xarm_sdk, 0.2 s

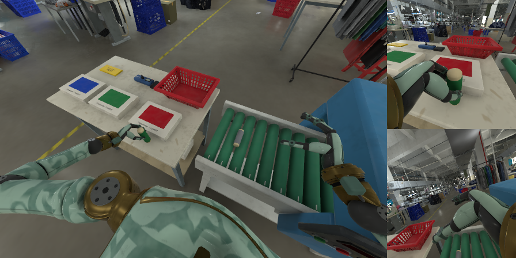R 414 -126 1139, 38 88 -30, 91 -30 29, 81, tips 13 -10 103, 18 89 104, 3 90 105. L 292 391 904, 43 -57 -70, -81 -59 -1, 24, tips 13 -20 104, 18 -56 105, 4 -57 105. Camera 116 34 1436, 49 25 -84, 45 -89 0
right.set_servo_cartesian([414.0, -126.2, 1139.0, 135.4, -65.5, 113.8])
right.set_gripper_position(850)
right.move_thumb(12.6, -10.3, 103.3)
right.move_index(17.8, 89.0, 104.3)
right.move_middle(3.4, 89.6, 105.3)
left.set_servo_cartesian([291.8, 391.5, 903.6, -178.8, -45.8, -55.0])
left.set_gripper_position(255)
left.move_thumb(13.0, -19.6, 104.1)
left.move_index(17.9, -55.8, 104.8)
left.move_middle(3.5, -57.0, 105.2)

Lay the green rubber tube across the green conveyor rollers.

right.set_servo_cartesian([413.9, -126.3, 1139.1, 135.2, -65.5, 114.0])
left.set_servo_cartesian([298.1, 380.7, 928.1, -171.0, -44.6, -63.6])
left.set_gripper_position(95)
left.move_thumb(14.7, -38.1, 99.2)
left.move_index(17.4, -43.7, 101.7)
left.move_middle(3.5, -48.0, 102.2)
